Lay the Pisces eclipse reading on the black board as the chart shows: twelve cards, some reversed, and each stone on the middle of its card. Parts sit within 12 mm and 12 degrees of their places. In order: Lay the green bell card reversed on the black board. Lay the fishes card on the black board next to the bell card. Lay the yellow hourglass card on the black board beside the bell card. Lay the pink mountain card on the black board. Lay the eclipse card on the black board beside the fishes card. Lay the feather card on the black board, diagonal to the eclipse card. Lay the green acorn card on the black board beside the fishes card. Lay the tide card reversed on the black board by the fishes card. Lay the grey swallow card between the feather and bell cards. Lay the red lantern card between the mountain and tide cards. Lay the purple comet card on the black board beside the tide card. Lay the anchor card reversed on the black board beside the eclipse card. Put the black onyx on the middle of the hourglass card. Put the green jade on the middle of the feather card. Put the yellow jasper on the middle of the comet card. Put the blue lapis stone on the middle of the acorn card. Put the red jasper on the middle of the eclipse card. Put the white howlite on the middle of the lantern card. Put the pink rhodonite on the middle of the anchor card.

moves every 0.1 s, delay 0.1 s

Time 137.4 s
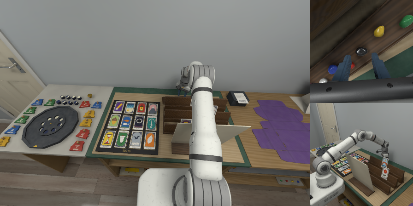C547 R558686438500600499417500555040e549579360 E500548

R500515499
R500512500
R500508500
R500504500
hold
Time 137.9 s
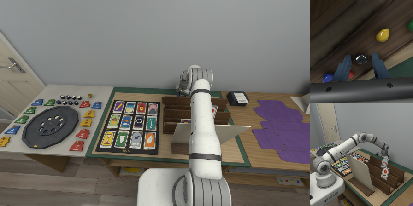C547 R558693438500600500417500555040e549583361 E500548

hold
hold
R500499500500500500473
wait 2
R500500499
hold
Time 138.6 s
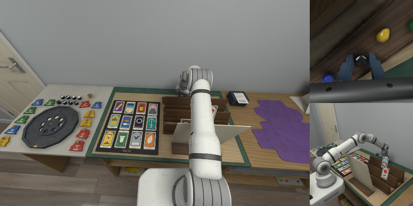C547 R558693438500600500417500555027e549583361 E500548

hold
R500498500
R500494500
R498486498
R494475496500499500500
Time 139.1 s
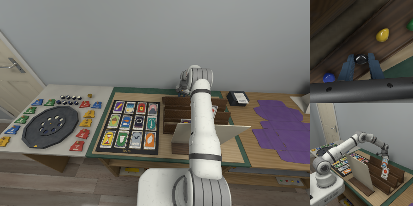C547 R558690437500600500417500555026e549581360 E500548

R488464492500498500500
R481455487500498500500
R476449483500498500500
R473447481499497500500
R470450480499496500500
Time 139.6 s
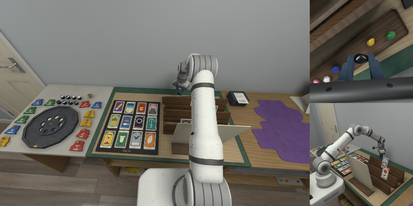C547 R547666430500600500414500552026e543560351 E500548

R468456479500496500500
R464469475500496500500
R459485472499496500500
R454499469499495500500
R451510467500494500500
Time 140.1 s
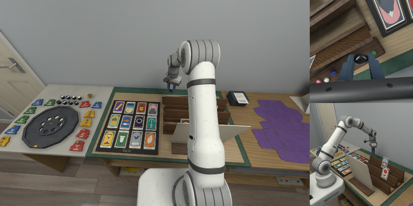C547 R526653416501600500410501544026e533544339 E500548

R450515465500495501500
R449516465500495501500
R449516465500494500500
R449515465500494500500
R449515465499494500500
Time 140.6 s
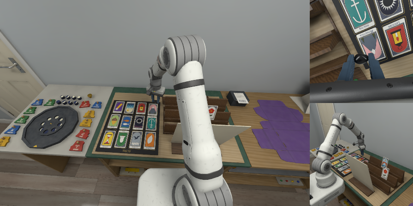C547 R498662398501600500406500535026e518540332 E500548

R449516466499494500500
R449517466500494501500
R449516465500495501500
R449515465500495500500
R449515465500494500500
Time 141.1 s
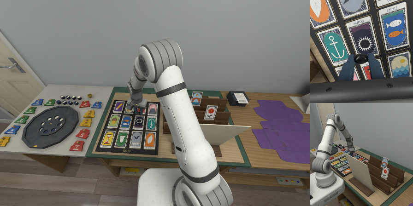C547 R470671379501600500403501525026e502542327 E500548

R449516465500494501500
R450516465500494501500
R450516466500494500500
R449516466500494500500
R451515467500495501500
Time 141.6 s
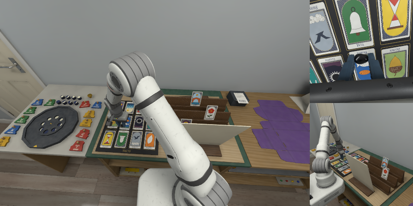C547 R443679360501600501401501513026e484548319 E500548

R455513469499495501500
R464511475499496501500
R475508484500497500500
R487504491
hold
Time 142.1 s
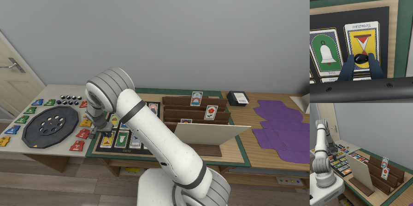C547 R426685349501600500400501507026e473555313 E500548

R499500500500500501500
hold
hold
R501501500
R501503500
R500504501
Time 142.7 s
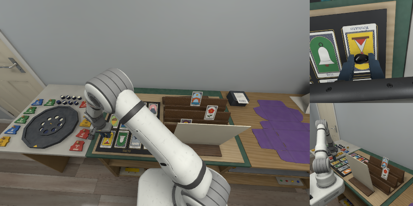C547 R425685349500600500400500507026e473555314 E500548

R499505501
R500505501
R500505501
R500505502
R500506502
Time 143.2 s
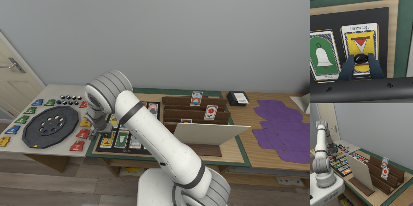C547 R425688349500600500400500507026e472557315 E500548

R500506501
R500505501
R500504501
R500503500
R500503500
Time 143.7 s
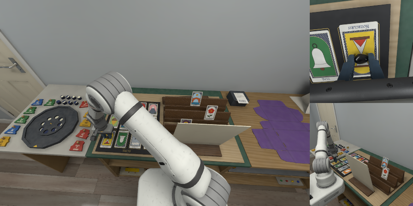C547 R425691350500600500400500507026e471559316 E500548

R500503500
R500503500
R500502499
R500500500
hold
hold
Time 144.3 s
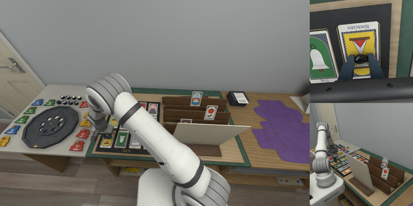C547 R425692350500600500400500507026e471560316 E500548

hold
hold
hold
R500500499500500500514
hold
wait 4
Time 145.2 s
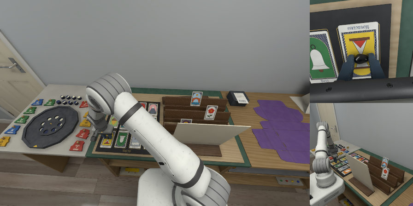C547 R425692350500600500400500507037e470560316 E500548

hold
hold
R500499500
R500496500
R501491501
R504485503
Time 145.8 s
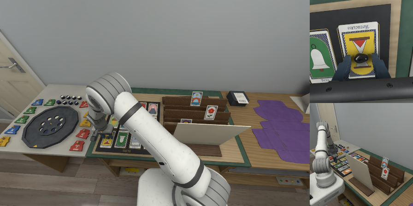C547 R425690350500600500400500507040e471559315 E500548

R508480507
R518479515499499500500
R528481524
R538485533499498500500
R545487539499497500500
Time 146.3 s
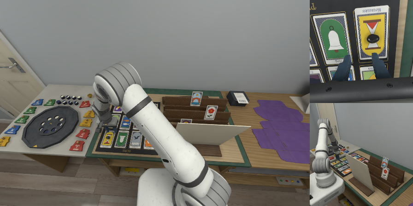C547 R437680360500600499400500505040e481551319 E500548

R548489541499498500500
R548491541499498500500
R548494541499498499500
R548497542499498499500
R549500542499498500500
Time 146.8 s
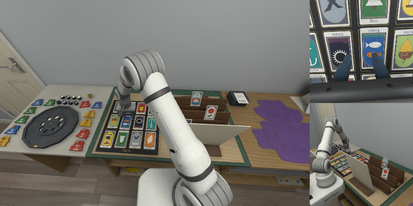C547 R464676383500600497400500501040e497549331 E500548

R549503542499497500500
R549503542499497500500
R548503542499498500500
R548503542499498499500
R549503542499498499500
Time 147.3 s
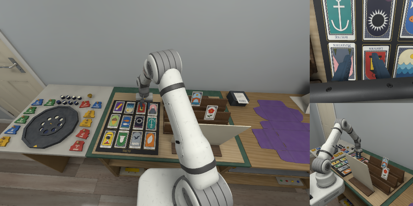C547 R490678405500600494400500496040e512557344 E500548

R549503542499497500500
R549504542499497500500
R549504542
R548503541500498499500
R544503538499497500500
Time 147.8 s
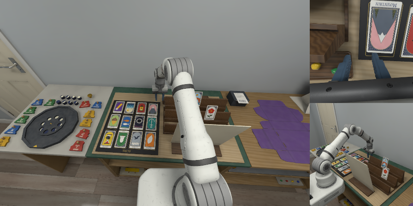C547 R517680428501600492400500492040e527570356 E500548

R539503533499498500500
R529502525
R518500515
R508500507501499500500
hold
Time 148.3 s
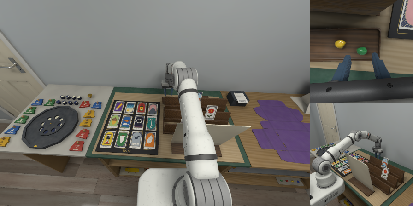C547 R531681440501600491401500489040e534582361 E500548

hold
hold
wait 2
R500502499500494500500
R500505498500487500500
R499509497500479500500
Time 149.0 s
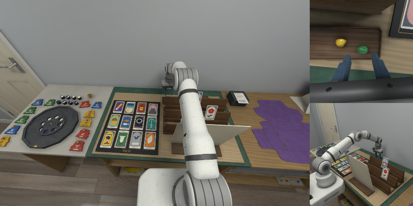C547 R531681440501600491401500483040e534583361 E500548

R499511497500474499500
R499513498500478499500
R500514498500486500500
R501515498
R501514498500498500500
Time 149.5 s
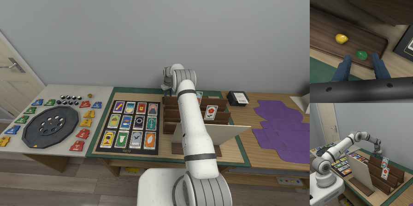C547 R530688438505600492413501450040e533585362 E500548

R501512499
R501509499
hold
hold
hold
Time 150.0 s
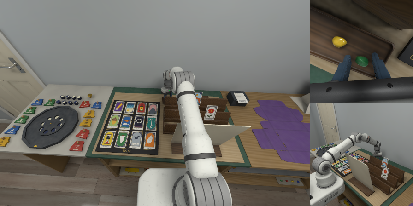C547 R531693438505600492414501449040e533588363 E500548

hold
R500500500500500500473
hold
hold
hold
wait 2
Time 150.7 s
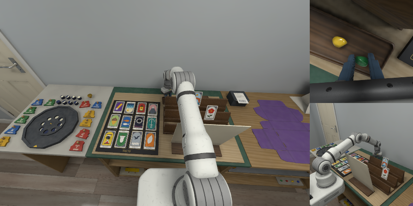C547 R531693438505600492414501449024e533588363 E500548

R500499500
R499496500
R499490500
R498479497
R497467493
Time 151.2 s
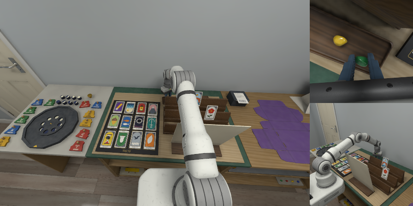C547 R530689438505600492414501449024e532584361 E500548

R495455488500501500500
R493447483
R492442479
R491443476499501500500
R488456470
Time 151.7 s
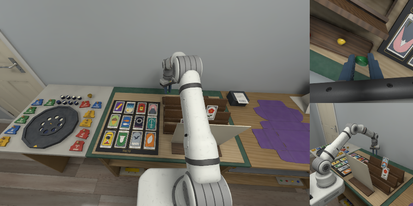C547 R527661428505600493413501451024e531560351 E500548

R486472464499501500500
R483493456500502500500
R481509449
R479520444499502500500
R478523443
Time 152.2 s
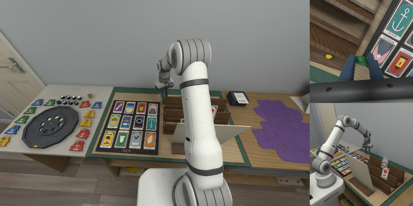C547 R517659404505600492412501453024e527543337 E500548

R479525443500502500500
R479524443500502501500
R479524443500502501500
R479525444
R478525443499502500500
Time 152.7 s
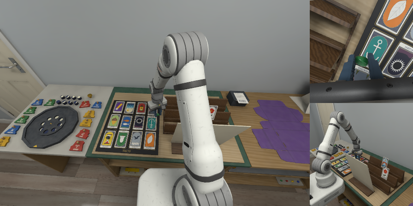C547 R505672373504600493410500456024e519537328 E500548

R479524444499502500500
R481522448
R483520454500501500500
R487515466
R492509479500501501500
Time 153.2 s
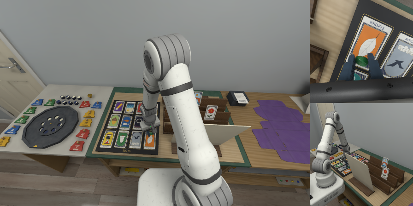C547 R495684347504600493409501458024e507538325 E500548

R497504490
hold
hold
hold
R500505501
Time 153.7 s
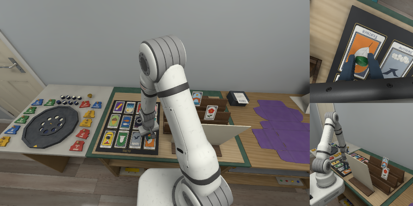C547 R494685345503600492409500459024e506538324 E500548

R501510501499500499500
R501514501
R500514501
R500511500
R500507500
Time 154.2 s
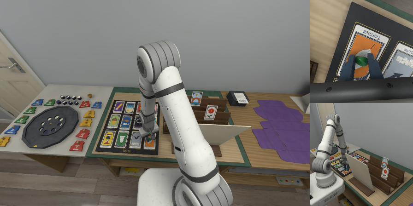C547 R495691345504600491409500459024e504543329 E500548

hold
hold
R501500500
hold
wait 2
R500500500500500500516
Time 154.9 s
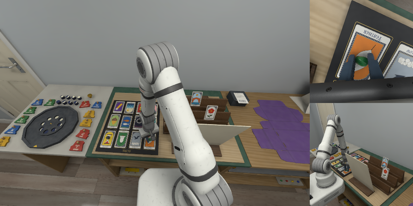C547 R495692345504600492409500459024e504544330 E500548

hold
hold
hold
R500498499
R500494499
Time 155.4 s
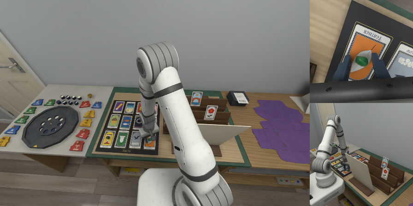C547 R495692345504600492409500459040e504544329 E500548

R501487502
R503480506500501500500
R507475514500503500500
R513473525500504500500
R520473537500505500500
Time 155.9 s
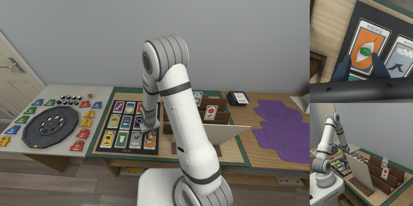C547 R498681351504600492407500462040e511537325 E500548

R525474547500507500500
R528476552500508500500
R529477554500509500500
R529478554501509500500
R529479554501508499500
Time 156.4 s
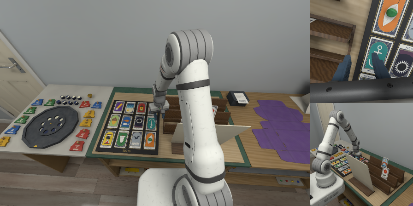C547 R513668379502600491403499477040e525536329 E500548

R529479554500508499500
R528479555500508500500
R529479555501508500500
R529479554501509500500
R527486551500508500500
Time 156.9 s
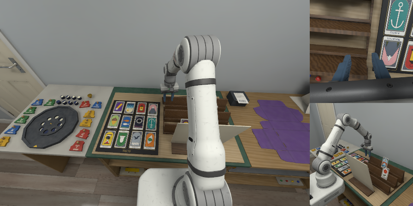C547 R529656408500600491400500492040e534543338 E500548

R525499547500507500500
R522516542501506499500
R519534535501506499500
R515545529501505500500
R513549524501504500500
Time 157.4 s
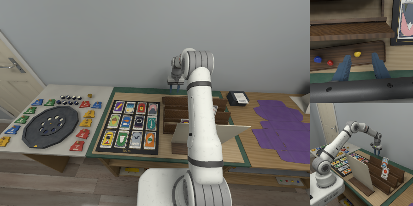C547 R541667429500600491400500504040e540564353 E500548

R509541518
R506529512501501500500
R503516507501501500500
hold
R500501500
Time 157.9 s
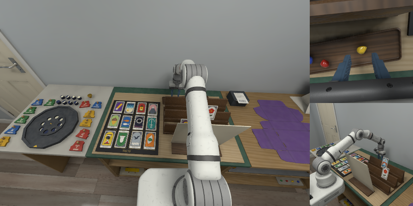C547 R544681436499600491400500507040e541577359 E500548

R500500499500500500500
hold
R500502499500496500500
R500506498500490500500
R499511496500484500500
R500516495500481500500
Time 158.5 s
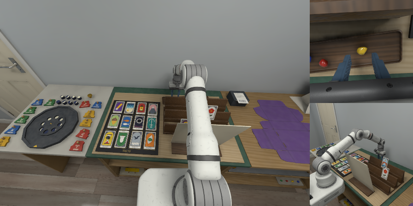C547 R544683435500600491400500497040e541578360 E500548

R500518495500485500500
R500518497500493500500
R500516498500498500500
R500513499
R501507499
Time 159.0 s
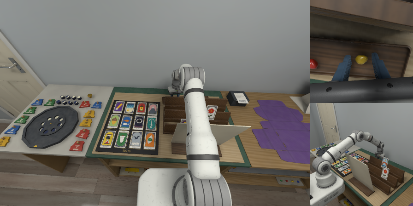C547 R544692433502600491402500479040e541582361 E500548

hold
hold
hold
R500500500500500500473
hold
hold
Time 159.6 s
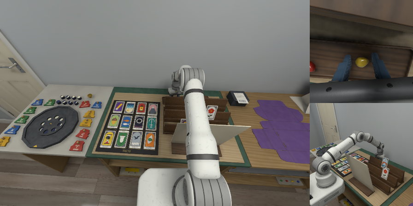C547 R544693433502600492402500479032e541583361 E500548

hold
hold
hold
R499498500
R499494500
R495490500500501500500
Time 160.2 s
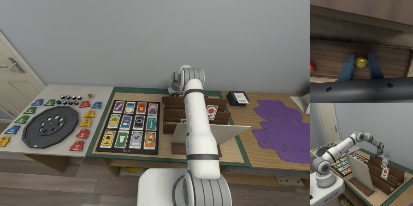C547 R544692433502600492402500479026e541582361 E500548

R487486499500502500500
R473487496500504500500
R458490493500507500500
R447494492500509500500
R440496491500510500500
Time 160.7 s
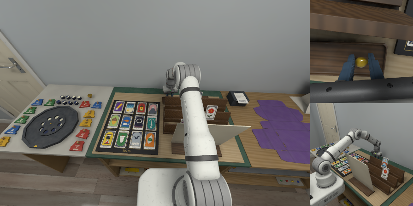C547 R526687431501600492401500489026e532577359 E500548

R437498490499511500500
R436499489500511500500
R436499489500510500500
R436498490500510500500
R437499490500511501500
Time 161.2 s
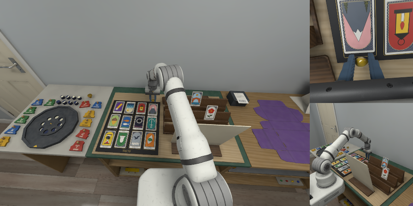C547 R492686426500600491400501509026e513577356 E500548

R437499489500511501500
R437498490500510500500
R436498490500510500500
R436499490500511500500
R437499490500511501500
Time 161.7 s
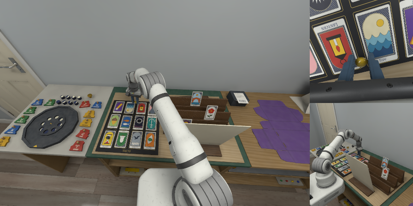C547 R457685420498600491404501529026e495585351 E500548

R440499490500510501500
R445499491500509500500
R456499493500507500500
R469500495501505500500
R483499497501503501500
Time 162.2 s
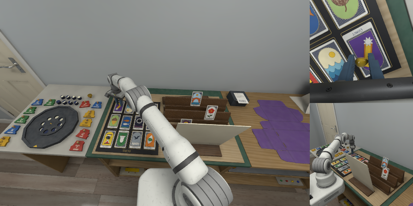C547 R431685416497600492410500543026e483599347 E500548

hold
hold
hold
R500500500
hold
R500505500
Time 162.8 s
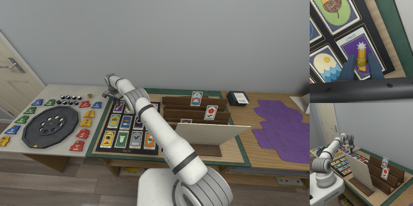C547 R429685416496600492410500544026e482600347 E500548

R500510500
R500514500
R500514500500500499500
R500511500
R500507500
